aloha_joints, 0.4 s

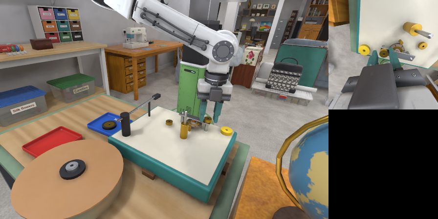R joints -19 87 -112 95 -96 68 -99, 512 416 922, 0 0 -100, 58 -82 0, 34. Torso joints 507. Base. Camera 982 618 1208, -67 -57 -47, -66 75 4
[-0.334, 1.514, -1.962, 1.658, -1.672, 1.187, -1.735, 0.36, 0.507, 0.000, 0.000, 0.000]

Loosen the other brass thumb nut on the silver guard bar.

[-0.317, 1.469, -1.918, 1.654, -1.710, 1.238, -0.844, 0.36, 0.508, 0.000, 0.000, 0.000]
